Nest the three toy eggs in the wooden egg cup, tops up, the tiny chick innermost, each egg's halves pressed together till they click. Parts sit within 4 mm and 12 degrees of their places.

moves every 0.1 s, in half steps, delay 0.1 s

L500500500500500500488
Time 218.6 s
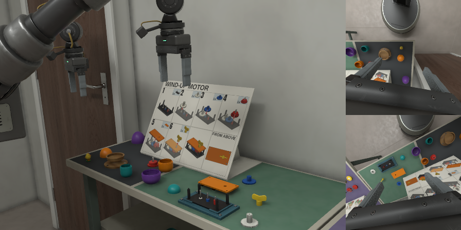C513 R499538507500600500448500585110e476466451 L411554580500600500448500585110e387479635

L500508500e500498500
L501522499500500500460e500496497
L501548499500502500471e504496493
L504576496500504500460e515502487
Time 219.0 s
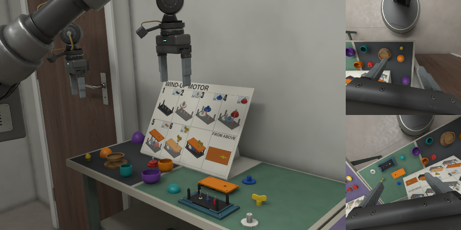C513 R499538507500600500448500585110e476466451 L411555580500600500448500585084e387479635

L504600496500504500466e528508480
L506614494e542534483
L506618494499502499500e548568491
L506622494499504499500e549596498
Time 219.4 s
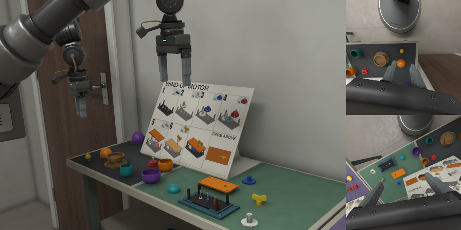C513 R499538507500600500448500585110e476466451 L412577579499600500450499587036e393481632

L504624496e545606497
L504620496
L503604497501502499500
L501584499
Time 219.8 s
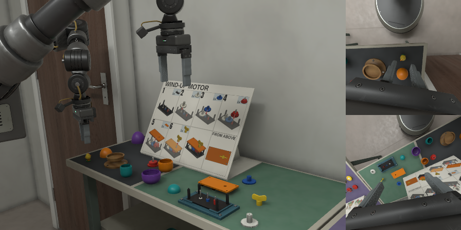C513 R499538507500600500448500585110e476466451 L413601578499600500452500588036e402501631

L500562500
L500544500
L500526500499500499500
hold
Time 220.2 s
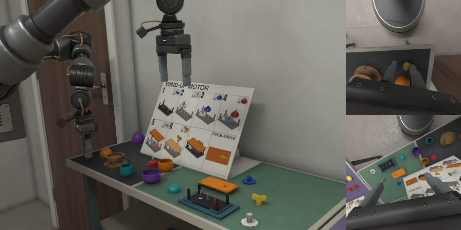C513 R499538507500600500448500585110e476466451 L414612578500600501452499588036e404514630

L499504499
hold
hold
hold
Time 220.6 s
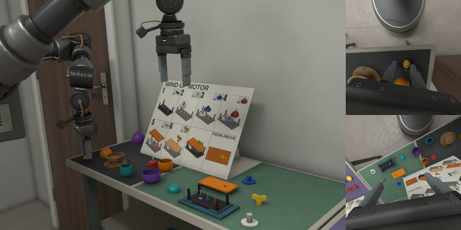C513 R499538507500600500448500585110e476466451 L413613578500600501452500588036e404515630

L501492499
L500476500
L496448504
L489428514500498500500
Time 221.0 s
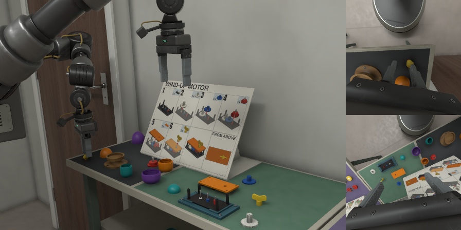C513 R499538507500600500448500585110e476466451 L413610578500600500452500588036e404514630

L472436537500486500500e458438534
L455460563500474500500e437458553
L446482575499466501500
L443494581499462501500
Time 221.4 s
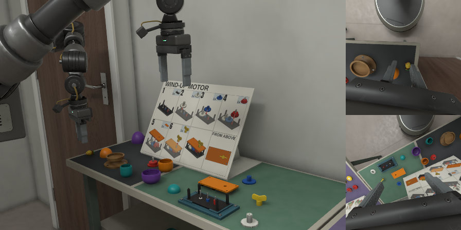C513 R499538507500600500448500585110e476466451 L409600585500600500445500583036e396503637

L443500581500460500500
L443502581500460500500
L444500580501460501500e397500556
L443500581501460501500e390498552
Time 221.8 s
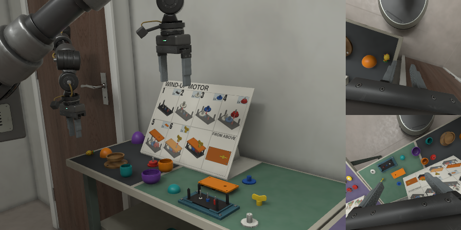C513 R499538507500600500448500585110e476466451 L396599603500600499423501563036e377503651

L443500581500460500500e384502544
L443500581500462500500
L443500581500462500500
L441500580501460501500
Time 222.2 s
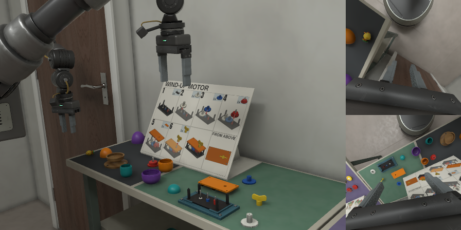C513 R499538507500600500448500585110e476465451 L386599617500600499410501543036e354504661

L443500578501460501500
L444500580501460501500
L444500580500462500500
L443500581500462500500
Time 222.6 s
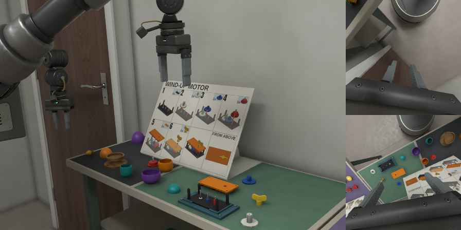C513 R499538507500600500448500585110e476465451 L374599635500600500401500513036e329507664

L443500581501460499500
L443504578501462501500
L450522568501470501500
L461540557501478501500
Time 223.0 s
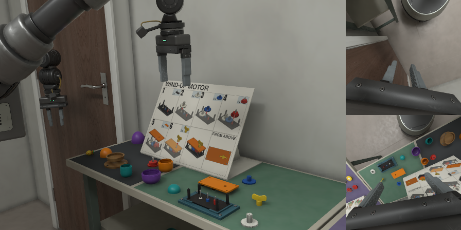C513 R499538507500600500448500585110e476465451 L363600651500600499401500487036e308512662

L476554536503488500500
L492554514
L499546501
L501534499500500500500
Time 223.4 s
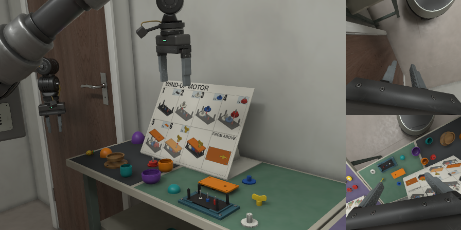C513 R499538507500600500448500585110e476465451 L358610657500600500402500480036e303517661

L501518499
L500506500
hold
hold
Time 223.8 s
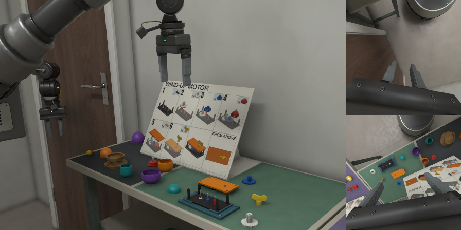C513 R499538507500600500448500585110e476465451 L358613657500600500402500480036e305518661

hold
L501488499
L501470499
L507444493
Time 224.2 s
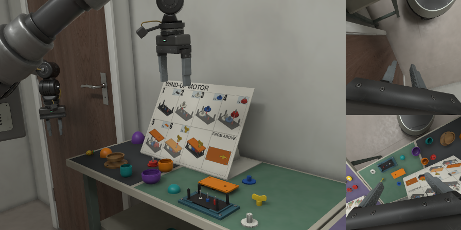C513 R499538507500600500448500585110e476465451 L359612657500600500402500480036e304518661

L515426481500502500500
L538438453500514500500e537470508
L560464427500528500500e579460516
L576486412500536503500
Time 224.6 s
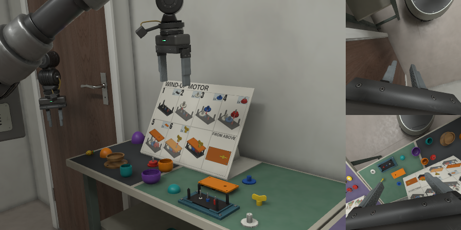C513 R499538507500600500448500585110e476466451 L363600651501600500401501486036e305514661

L580496407499536501500
L578500403499538501500
L575500406499538499500
L575500406499538499500e644482484
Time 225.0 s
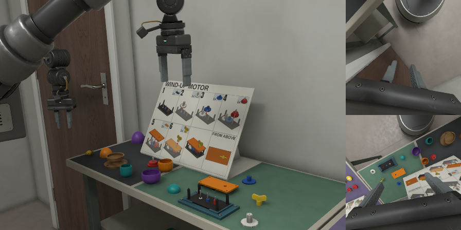C513 R499538507500600500448500585110e476466451 L379599633499600501401499511036e330507664

L577500407499538499500e643482475
L578500406500538500500e645486463
L578500406500538500500e638492456
L577500405499538499500e632494445
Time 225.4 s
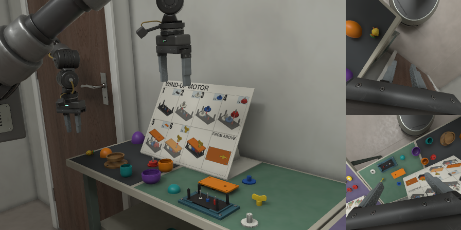C513 R499538507500600500448500585110e476466451 L392599617500600501406500534036e359504659

L575502409499536499500e621498439
L567520417500530500500e608514438
L556538432500524500500e590532443
L535554459
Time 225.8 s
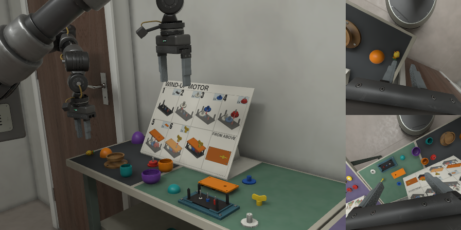C513 R499538507500600500448500585110e476466451 L408602597500600501418499557036e384504647

L513556484
L500550500499500499500
L497536503
L499520501
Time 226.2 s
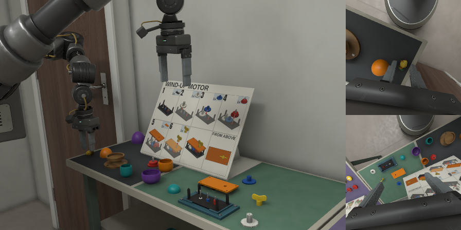C513 R499538507500600500448500585110e476466451 L411612593500600500420500560036e392513643

hold
hold
hold
hold
